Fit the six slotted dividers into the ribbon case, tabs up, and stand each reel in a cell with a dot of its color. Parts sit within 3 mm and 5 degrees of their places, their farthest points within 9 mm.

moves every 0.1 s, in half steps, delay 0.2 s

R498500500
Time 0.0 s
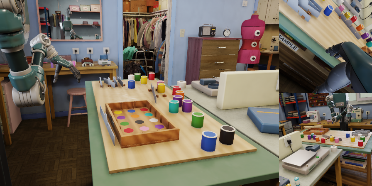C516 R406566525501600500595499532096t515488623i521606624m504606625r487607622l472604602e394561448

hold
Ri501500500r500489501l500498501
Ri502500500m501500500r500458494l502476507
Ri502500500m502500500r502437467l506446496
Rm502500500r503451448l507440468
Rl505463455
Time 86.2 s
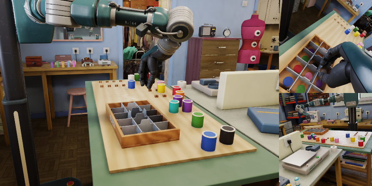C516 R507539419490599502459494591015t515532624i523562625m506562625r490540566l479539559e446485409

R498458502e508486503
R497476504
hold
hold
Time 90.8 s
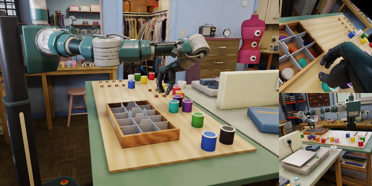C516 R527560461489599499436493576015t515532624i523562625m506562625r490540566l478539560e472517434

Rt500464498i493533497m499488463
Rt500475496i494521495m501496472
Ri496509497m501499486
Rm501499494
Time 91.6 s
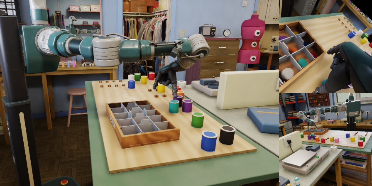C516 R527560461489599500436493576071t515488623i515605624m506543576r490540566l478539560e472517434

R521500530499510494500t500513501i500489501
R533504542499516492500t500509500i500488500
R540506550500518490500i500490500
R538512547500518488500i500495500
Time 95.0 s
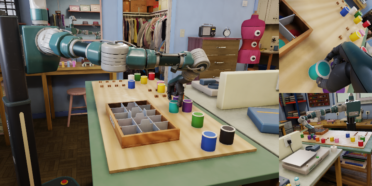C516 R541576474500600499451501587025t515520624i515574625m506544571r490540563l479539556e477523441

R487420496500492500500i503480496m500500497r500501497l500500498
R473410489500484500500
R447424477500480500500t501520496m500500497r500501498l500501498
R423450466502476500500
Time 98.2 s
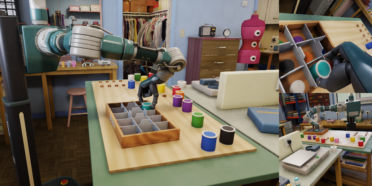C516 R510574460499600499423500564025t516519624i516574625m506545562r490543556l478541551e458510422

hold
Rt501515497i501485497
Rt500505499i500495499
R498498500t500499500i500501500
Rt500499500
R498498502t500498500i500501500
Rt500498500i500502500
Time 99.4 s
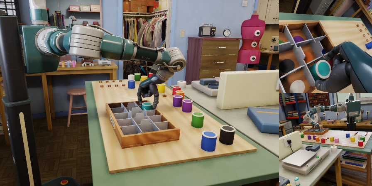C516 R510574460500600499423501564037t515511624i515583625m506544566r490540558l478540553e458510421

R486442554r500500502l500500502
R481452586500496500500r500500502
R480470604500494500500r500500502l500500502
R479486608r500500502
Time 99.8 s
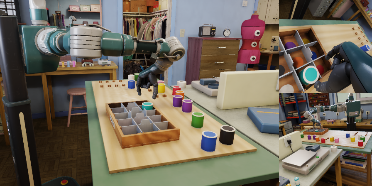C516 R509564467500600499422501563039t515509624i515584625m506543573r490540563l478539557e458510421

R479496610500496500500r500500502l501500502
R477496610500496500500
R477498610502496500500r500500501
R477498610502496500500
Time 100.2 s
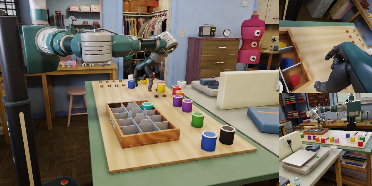C516 R505561490500600499420501560039t515509624i515584625m506543574r490540565l479539559e464513427

R477500608500496500500
R477500608500496500500e546524561
R477498610502496500500e545520567
R477498610502496498500e544518573
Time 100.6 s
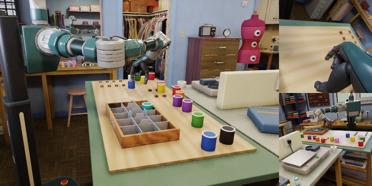C516 R501561513500600499419501558039t515509624i515584625m506543574r490540566l479539560e474519437

R477500608500496498500e542516576
R477498608500496500500e537518579
R477498608502496500500
R477500610502496500500
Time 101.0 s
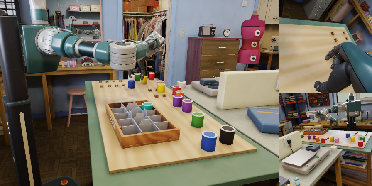C516 R497561536500600499417501555039t515509624i515584625m506543574r490540566l479539560e484523452

R477502610500496498500
R478506604500496498500
R480510594502496498500e512504581
R483514574e507504566
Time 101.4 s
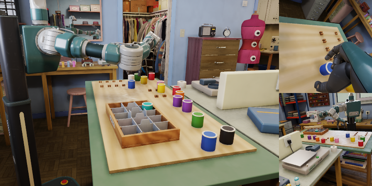C516 R493561559500600499415500553039t515509624i515584625m506543574r490540566l479539560e490527472

R488516549500498500500
R494518525500498500500
hold
hold
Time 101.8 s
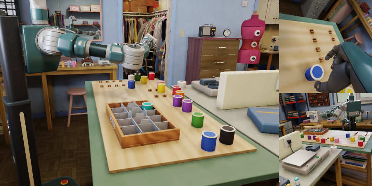C516 R491564573500600499414500551039t515509624i515584625m506543574r490540566l479539560e492528487

R496498499
hold
R496506501
R498524502
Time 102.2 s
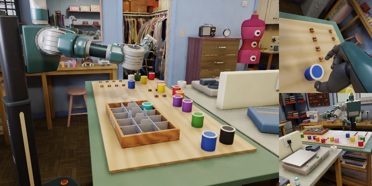C516 R491565573500600500414500551039t515509624i515584625m506543574r490540566l479539560e492529488

R498540502
R498542502
R498534502
R498520502
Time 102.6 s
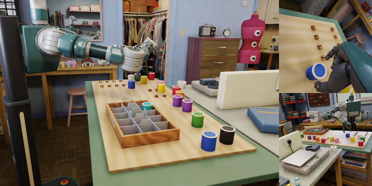C516 R491571574500600500414500551039t515509624i515584625m506543574r490540566l479539560e492531488

R498510500
hold
hold
hold
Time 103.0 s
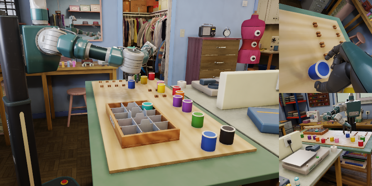C516 R491575574500600500414500551039t515509624i515584625m506543574r490540566l479539560e491533488

R496500501t500505500i500495500
Rt500510500i500490500
Rt500503500i500498500
Rt500508499i501492499m500500499r500500499l500500499
Rt500502500i500496500m500500501r500500501l500501500
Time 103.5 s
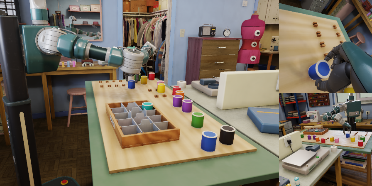C516 R491575574500600500414500551030t515516624i515577625m506543574r490540566l479539560e491533488

Rt500503500m500500501r500500501l500501500
Rt500503500i500496500r500501500
R498496500t500512499i501489498m500500497r500500497l500500498
R498474500t501519497i502482496
R498446498t501519496i502482496m500500497r500500497l501500497
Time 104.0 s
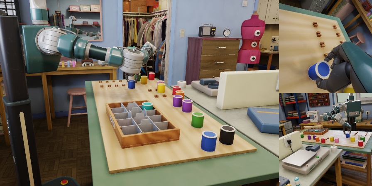C516 R491575574500600500414500551027t515518624i515575625m506543574r490541566l479540559e491533488

R496420487t501521495i502479495m500500497r500500497e506464489
R497410469500498500500m500500497r500500497l501501498
R498424441500496500500m500500497r500500497l500500498
R499448415500496500500i503479495m500500497r500500497l500500498
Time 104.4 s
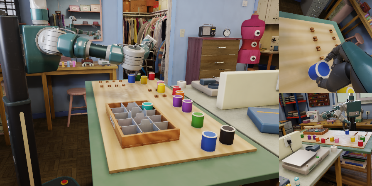C516 R491563572500600500414500551024t515520624i515574625m506543570r490540562l479540556e492529487

R499472398500496500500
R498484394500496500500m500500497r500501497l500501498
R498494394500494500500
R498498394
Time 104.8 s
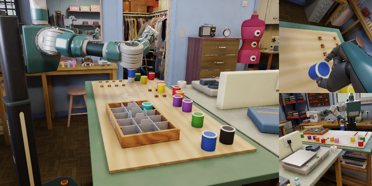C516 R491554554501600501412500548024t515520624i515574625m506543566r490540559l479540554e491524473

R496500394498496502500m500501498r500501499l500501498e465484411
R496498392498496502500e460478414
R498498392500494500500
R498500392m500501499r499501499
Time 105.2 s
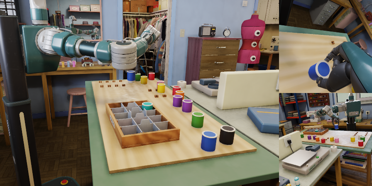C516 R491553531500600500411500545024t515520624i515574625m506544564r490541557l478542552e485522454

R498498394500496500500
R498498394500496502500
R498498394498496502500
R498500392498496500500
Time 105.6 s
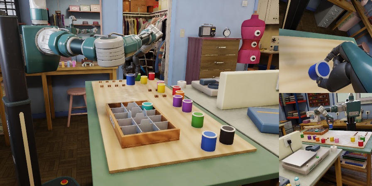C516 R491553509501600501409500543025t515520624i515574625m506545562r490542556l478542551e474517436

R498500394500494500500
R498502396e441478453
R498508404498496500500
R500512419
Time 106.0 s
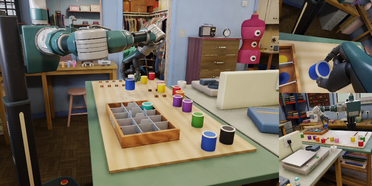C516 R491553486500600501408499539025t515520624i515574625m506545562r490542556l478542551e461511424

R497516445498498500500
R497518469500498500500
R498512487
hold
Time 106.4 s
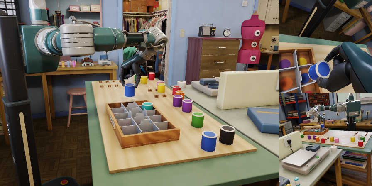C516 R491556471500600501407500538025t515520624i515574625m506545562r490542556l478542551e452508418

hold
hold
R496522501498500500500
R496546501
R496560501
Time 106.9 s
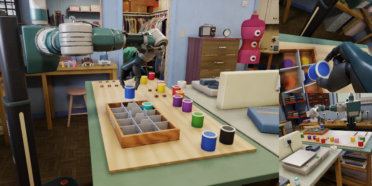C516 R491558470500600501407500537025t515520624i515574625m506545562r490542556l478542551e451507417

R498558502
R498548502
R498532502
R498518502500500498500
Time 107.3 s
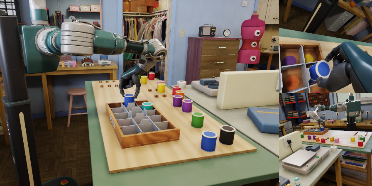C516 R491569470500600500407500537025t515520624i515574625m506545562r490542556l478542551e452507418

R498508500
hold
hold
hold
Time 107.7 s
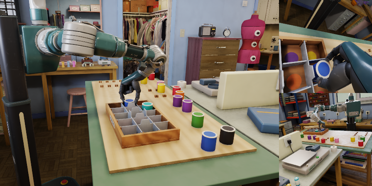C516 R491574470500600500407500537025t515520624i515574625m506545562r490542556l478542551e453508418

Rt501510498i502489498
R498498502t500499500i500499500
Ri500501500
Rt500499500i500501500
Rt500499500i500502500
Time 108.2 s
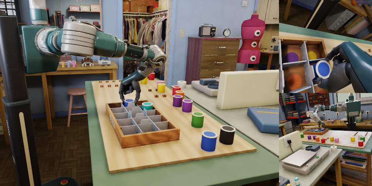C516 R491573470501600500407501537027t514518624i515575625m506545562r490542556l478542551e453508418

Rt500498500i500502500
Rt500492500i500508500m500499504r500500503l500499503
R498490502i500507500m500498507r500499504
R497466504m500499508r500498507l501498506
R501444518500502500500t501498500m500500506l500499503
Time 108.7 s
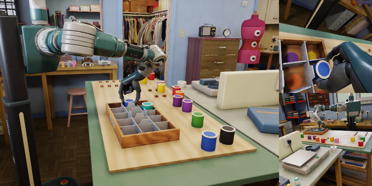C516 R491573470501600500407501537032t514515624i515579625m506545563r490542557l478542551e453508418

R505440552500506500500m500500505r500500504l500500503
R510450583500508500500r500500502l500500502
R513468602500508500500r500500502
R514484608500506500500
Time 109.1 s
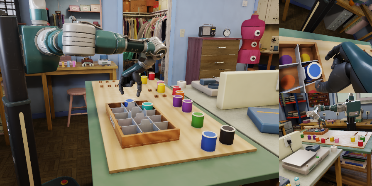C516 R492564475501600500408501539040t515509624i515584625m506544572r490540563l478540557e454508419

R514494608500506500500r500500501l501500501
R514498608500508500500
R514498608500508500500
R514498608500508500500l500499501
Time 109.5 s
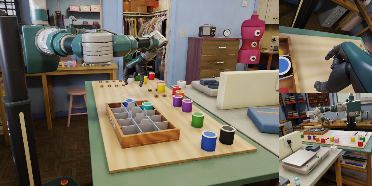C516 R495560496500600500410501543040t515509624i515584625m506543574r490540565l478540558e467515429

R511500610500508498500e554520576
R512500608500508498500
R512498608502506498500
R512500608502506500500
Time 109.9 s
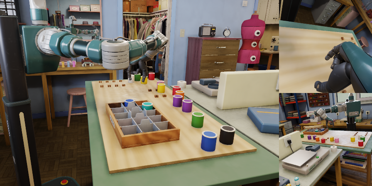C516 R499560519500600499413500549040t515509624i515584625m506543574r490540566l478539559e479521444

R514498608500508500500
R514498608500508498500
R512500608500508498500e525502592
R512500608502508498500
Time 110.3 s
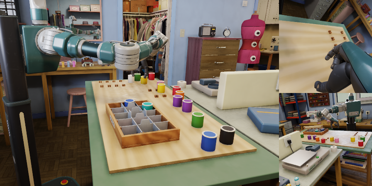C516 R502560542499600499415500553040t515509624i515584625m506543574r490540566l478539560e488525462

R512498608500508498500
R512498608500506498500
R514500608500506498500
R514500608502508498500
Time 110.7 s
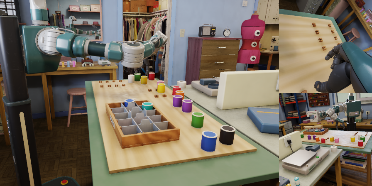C516 R506560564500600500418500558040t515509624i515584625m506543574r490540566l478539560e492525483

R512502608502508498500
R511504601500506498500e479484612
R511512591500506498500e473484609
R510514573502506498500e472486591
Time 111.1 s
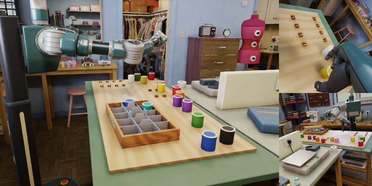C516 R509560587500600500422500562040t515509624i515584625m506543574r490540566l478539560e492524506

R504520545
R502518523500502498500
R499512506500502498500
R496502501
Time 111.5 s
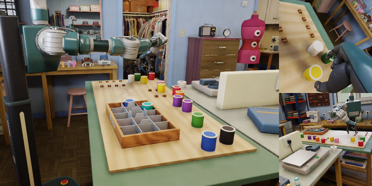C516 R512563603500600500424500565040t515509624i515584625m506543574r490540566l478539560e486521524

hold
R496498499
R496506499
R494526497
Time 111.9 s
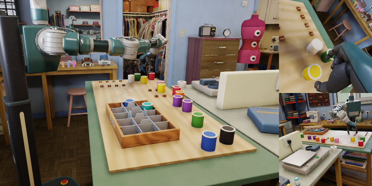C516 R512565604500600500424500565040t515509624i515584625m506543574r490540566l478539560e486522525

R493542495
R495544495
R496532497
R496520499
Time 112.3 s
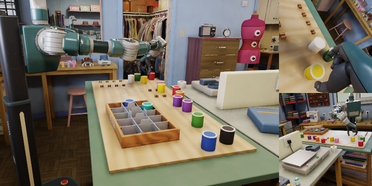C516 R512570603500600500424500565040t515509624i515584625m506543574r490540566l478539560e486525524

R496510501
hold
hold
R496498497
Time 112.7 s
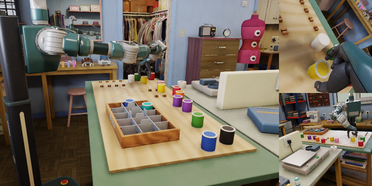C516 R512575603500600500424500565040t515509624i515584625m506543574r490540566l478539560e485527524

hold
hold
hold
R494500499t500502500i501498500
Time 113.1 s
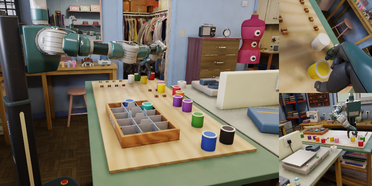C516 R512575603500600500424500565040t515509624i515584625m506543574r490540566l478539560e485527524

Rt500507500i501493500
Rt500512500i500488500
R496500499t500505500i500495500
Rt500499500
Rt500503499i500494499
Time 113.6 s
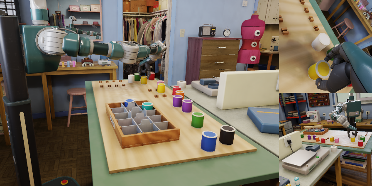C516 R512575603500600500424500565028t515517624i515576625m506543574r490540566l478539560e486528524

Rt500512499i501486498m500500497r500500497l501501498
R496494499t501520497i502480496
R496472499m500500497r500500497l501501497
R496444497t502521495i503480495m500500497r500500497
R492416486500498500500m500500497l500500498
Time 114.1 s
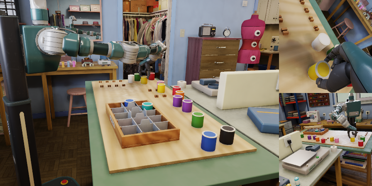C516 R511575603500600500424500565026t515518624i515573625m506543571r490540563l479540558e486528524

R489406468500496500500i502480495m500500497r500500497l500500498e517460471
R482420438500496500500t501520496m500500497l500500498e528472434
R477446413500496500500m500500497r500501497l500501498e529492404
R473470398500496502500e523506390
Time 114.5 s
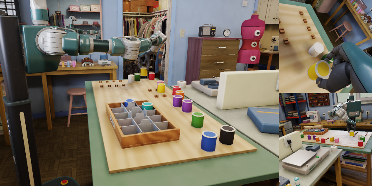C516 R510558599500600500423500564025t515518624i515573625m506544567r490540560l479540555e488521520

R470484393500496502500m500501497r500501498l500501498
R468496391498494502500
R470498391498494502500
R470500391500494502500m500501499r500501499l500501499
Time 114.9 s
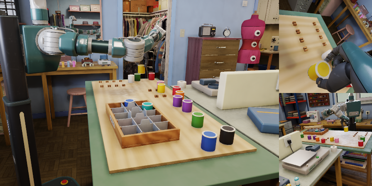C516 R505552578501600501421500562026t515518624i515573625m506544564r490541558l478541552e493521497

R470500393e486504394
R470500391500496500500e480496395
R470500391500494502500e473492398
R472500392500494502500
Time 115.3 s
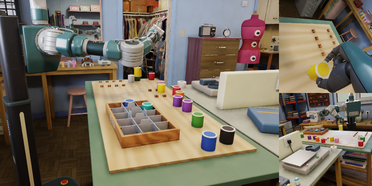C516 R499552555501600501419500559026t515518624i515573625m506545563r490542556l478542551e491523474

R472500394498496502500
R472498394498496500500
R470498391500494500500
R470500391500494502500
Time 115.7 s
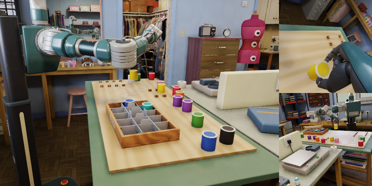C516 R494552533500600500417500556026t515518624i515573625m506545563r490542556l478542551e484521453

R472498392500494502500
R472498394
R472498394498496500500
R470498393498494500500
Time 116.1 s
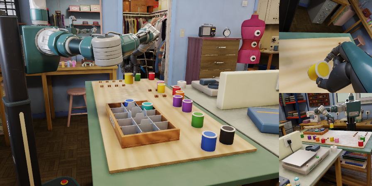C516 R488552510500600501415500553026t515518624i515573625m506545563r490542556l478542551e472517434

R470500393
R472502394500496502500e416470447
R471504396500494502500e415476453
R474508406
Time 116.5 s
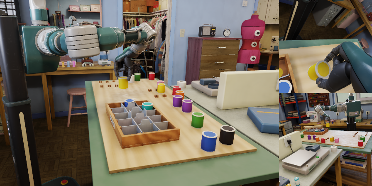C516 R482552487501600500414500550026t515518624i515573625m506545563r490542556l478542551e455509420

R478514419498496500500
R485520447
R493522470
R498514489
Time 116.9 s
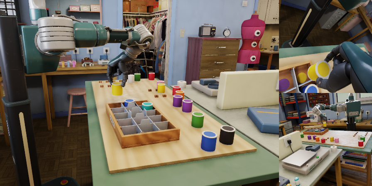C516 R477555468500600500412500547026t515518624i515573625m506545562r490542556l478542551e439504412

hold
hold
hold
hold
hold
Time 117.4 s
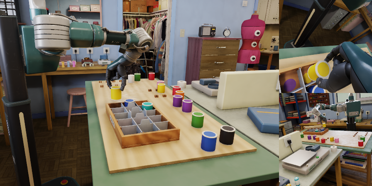C516 R477557466500600500412500547026t515518624i515573625m506545563r490542556l478542551e436503411

hold
R499500504
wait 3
R496522501
R494548501
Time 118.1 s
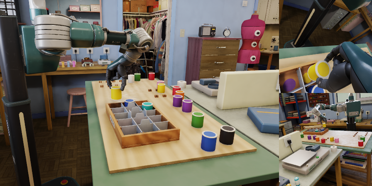C516 R477557466500600500412500547026t515518624i515573625m506545563r490542556l478542551e437503411

R496562501
R498560502
R500548502
R498532502
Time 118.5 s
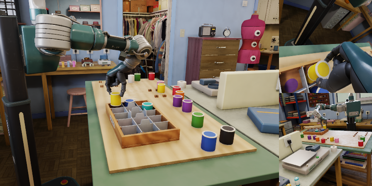C516 R476566466500600500412500547026t515518624i515573625m506545562r490542556l478542551e437503411

R498516502
R498508502
hold
hold
